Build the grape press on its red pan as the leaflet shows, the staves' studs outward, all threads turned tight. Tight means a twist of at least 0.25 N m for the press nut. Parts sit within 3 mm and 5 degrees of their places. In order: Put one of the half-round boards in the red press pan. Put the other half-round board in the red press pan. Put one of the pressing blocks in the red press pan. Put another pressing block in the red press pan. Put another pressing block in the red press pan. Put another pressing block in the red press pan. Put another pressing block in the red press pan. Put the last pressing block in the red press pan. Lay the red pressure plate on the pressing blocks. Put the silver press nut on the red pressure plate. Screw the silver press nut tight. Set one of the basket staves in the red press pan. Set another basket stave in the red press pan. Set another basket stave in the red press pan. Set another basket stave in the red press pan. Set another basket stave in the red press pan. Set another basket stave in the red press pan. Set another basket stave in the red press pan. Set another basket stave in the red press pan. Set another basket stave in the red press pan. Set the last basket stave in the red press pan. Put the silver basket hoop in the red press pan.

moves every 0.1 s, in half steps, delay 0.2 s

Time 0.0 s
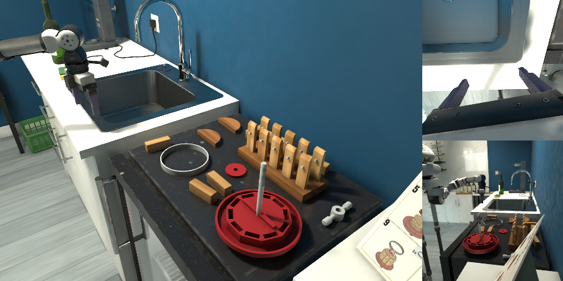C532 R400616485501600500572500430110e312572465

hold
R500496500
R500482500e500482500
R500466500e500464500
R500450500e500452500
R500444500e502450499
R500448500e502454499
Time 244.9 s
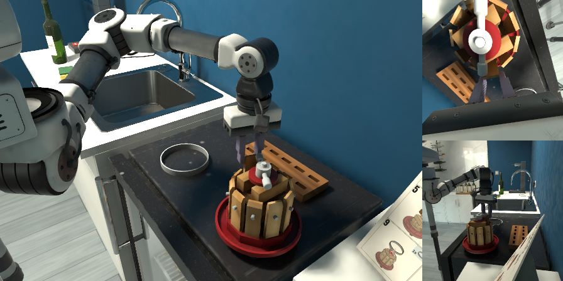C532 R525602391501600501404501471029e446544437

R500512500
R500510500
R500510500
R500510500
R500512500
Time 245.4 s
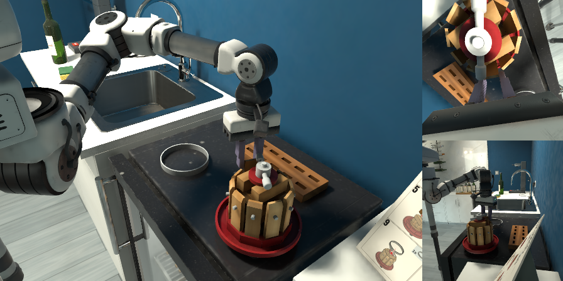C532 R525605391501600500404501470029e446545437

R500512500
R500510500
R500510500
R500508500
R500506500500500500510
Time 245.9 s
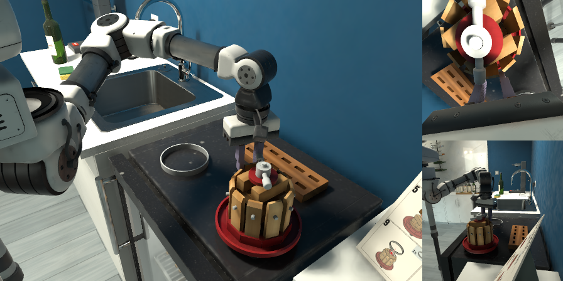C532 R525608391501600500404501470029e446546438

R500502500500500500505
hold
R500500500
hold
hold
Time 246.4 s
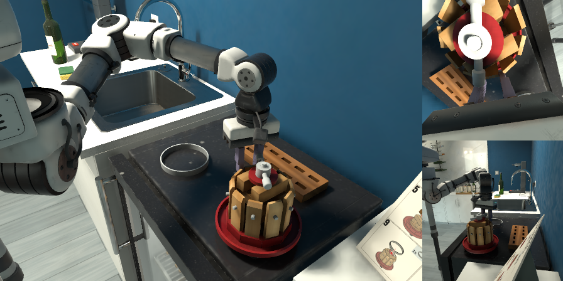C532 R525609391501600500404501470037e446546438

hold
hold
hold
hold
R499488504
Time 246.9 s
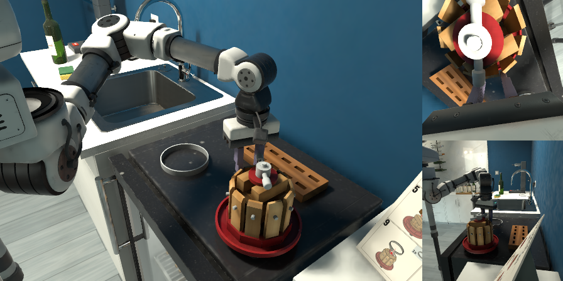C532 R525609391501600500404501470034e446547438

R497476510
R496464512500502500500
R493462515500504500488
R486476526500510500500
R476498540500518500500e464520511
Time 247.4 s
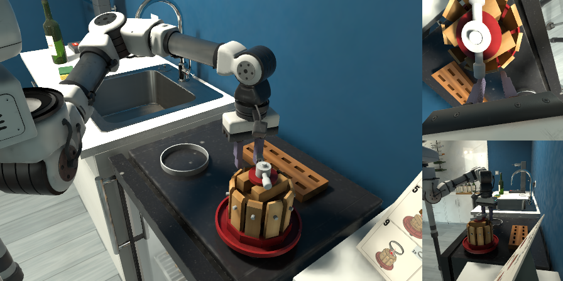C532 R524605393501600500404501471034e445545437

R465524557500528500500
R458540571500534500500
R452548579502536499500
R450548580502538499500
R452548579501538502500
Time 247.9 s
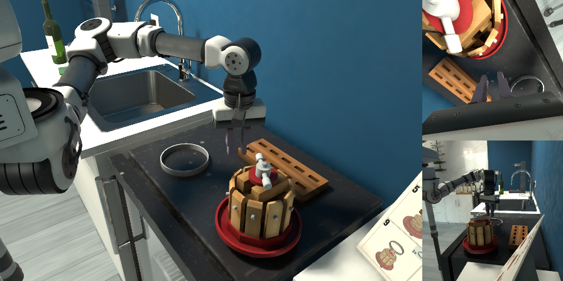C532 R519605403501600500401501486022e433550440

R454548578501538502500
R453550577500536500500
R456548571500534500500
R465548557500528500500
R476546540502520499500
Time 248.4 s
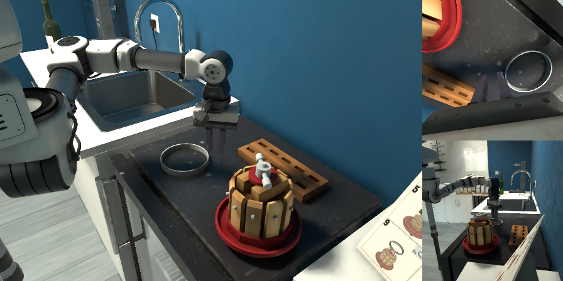C532 R507617423500600500402500519022e416561441

R489538521502510499500
R496526508e496520501
R500512500
hold
R500500500500500500500
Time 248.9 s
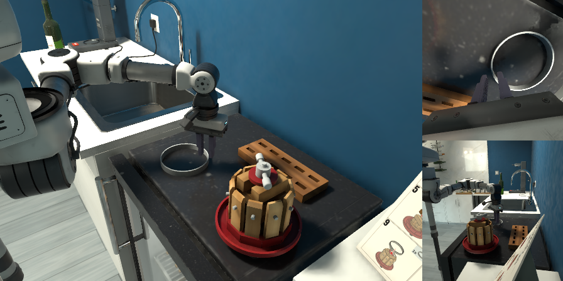C532 R500629435501600501407500536022e409567441

hold
hold
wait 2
R500514500
R500528500
R500532500
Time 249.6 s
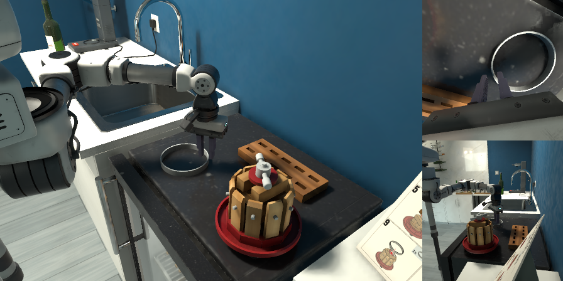C532 R500629434501600501407501536022e409568441

R501524497
R499514498
hold
hold
R500500500500500500478
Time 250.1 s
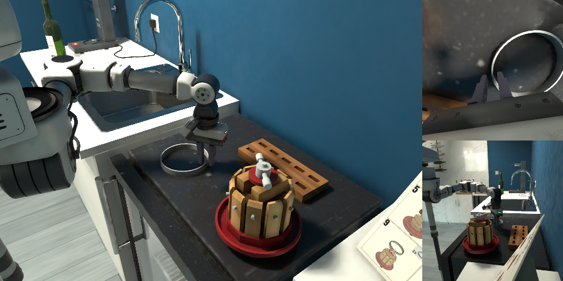C532 R500635434501600501407500536022e409571441

hold
hold
hold
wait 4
R500486500
R502468499
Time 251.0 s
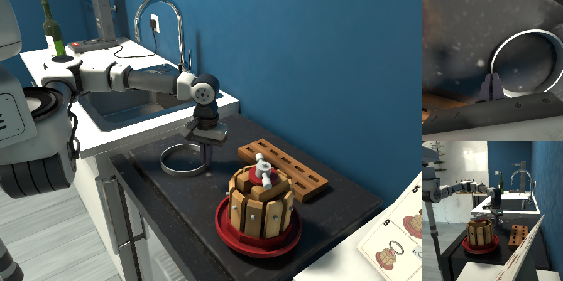C532 R500636434501600501407500536003e409571441

R504438499
R506414494501498502500
R514400484500494500500
R521398475500490500500
R531402463500484500500
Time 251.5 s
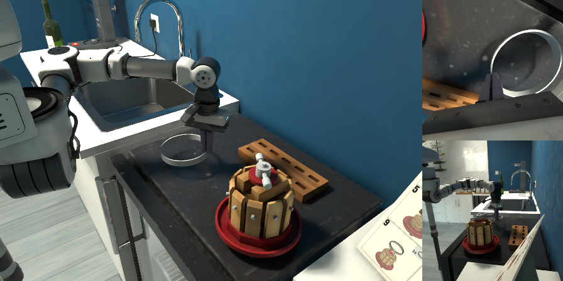C532 R501622433501600501406501535003e410565441

R541408453500480500500
R550418444500476500500
R558430436499472498500
R563442428499468498500e576456492
R564450426499468498500
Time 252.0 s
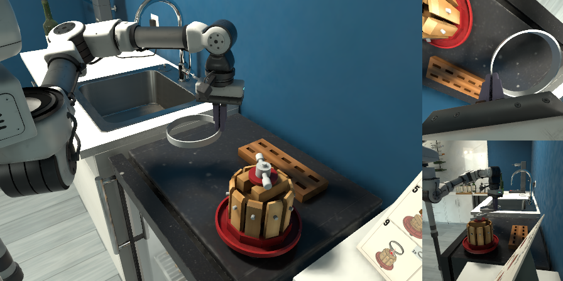C532 R511598422502600500402502519003e419551440

R566454423500468500500e585458482
R568456422500466500500e593480486
R569458422499466498500e594486483
R568460424499466498500e589480474
R568468424501466497500e592490473
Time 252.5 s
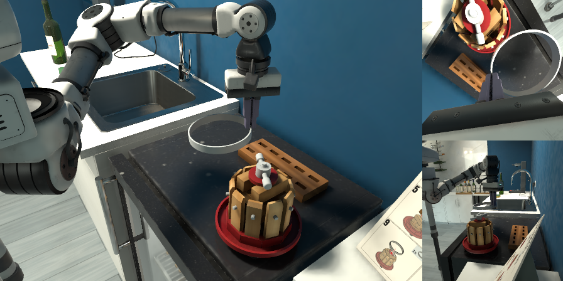C532 R528586402503600500401503489003e440541436

R564484426501468497500e590498472
R556516437499472498500e574504475
R542542453500478500500
R524558472500486500500
R512560485
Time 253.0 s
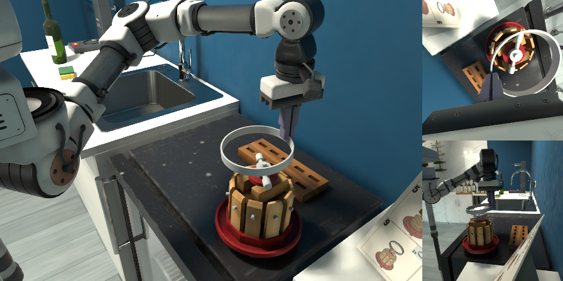C532 R543584384505600501407505462003e462539430

R502548495
R499530498
R498514501
hold
hold
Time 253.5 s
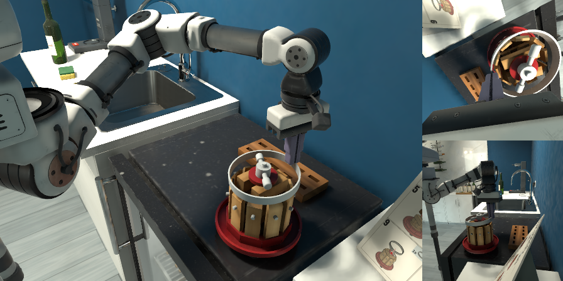C532 R546595381505600502409505459003e467543429

hold
hold
R500498500
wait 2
R500500500
R499504498497502503500
R499508498497504503500
R499510498497506503500
R499510498497506503500
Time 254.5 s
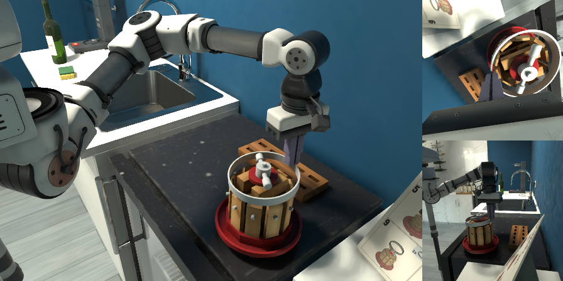C532 R546596381505600501409505459003e467543430

R499510498
R500510500
R500510500
R500510500
R500512500
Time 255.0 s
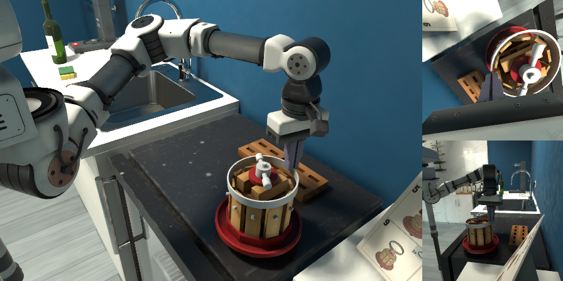C532 R546599381503600499407502462003e468545430

R500512500
R499510498
R499508498
R500508500
R500508500500500500510
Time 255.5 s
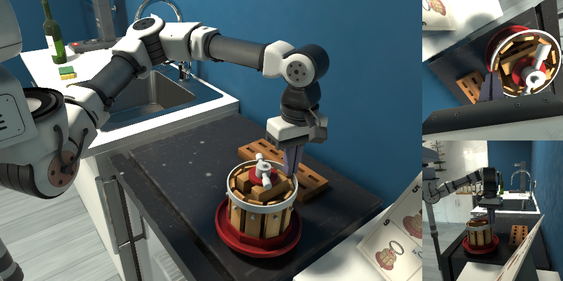C532 R546602380503600499407502462003e468547430

R500504500500500500507
hold
hold
hold
hold
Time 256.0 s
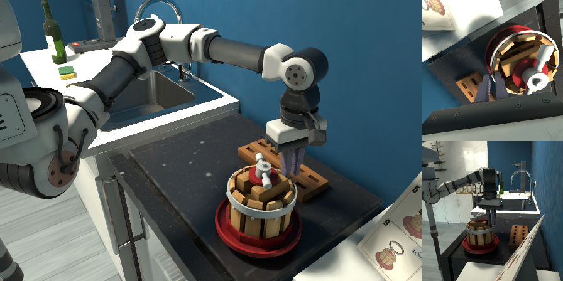C532 R546603380503600500407503462013e468547431

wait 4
R500486500
R500470500
R501446502
R501426504500500500540
R511414513500500500540e503470486
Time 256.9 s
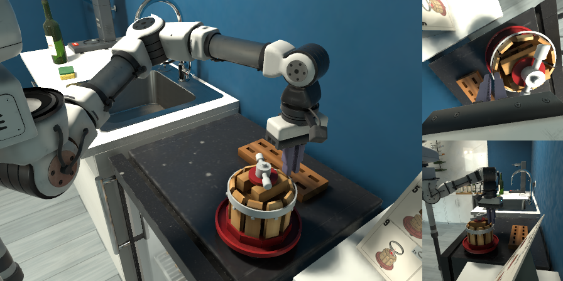C532 R546602380503600499407502462009e468546430

R521414522501500502540e511474483
R534422536501500502540
R540432545501500502540
R539442543501500502540
R532454535501500502540
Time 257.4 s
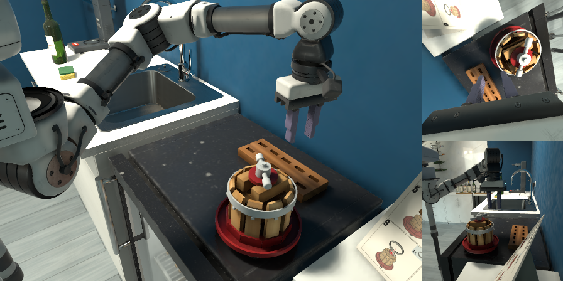C532 R550581385502600499407502462043e469539426

R522468526501500502539
R514480516
R507492508
hold
hold
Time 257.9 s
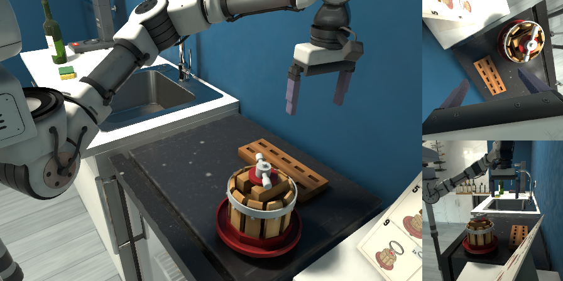C532 R557570393500600499407500462108e474535422

hold
hold
hold
hold
hold
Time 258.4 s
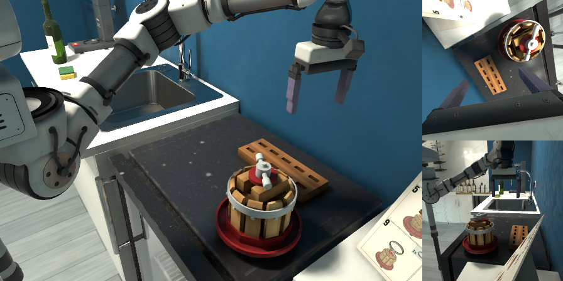C532 R557569393501600500407500462110e474535422

hold
hold
hold
hold
hold
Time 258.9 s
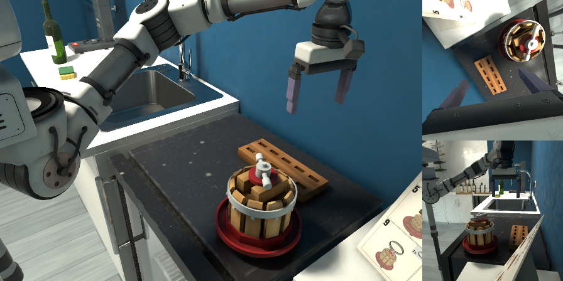C532 R557569393501600500407500462110e474535422

done
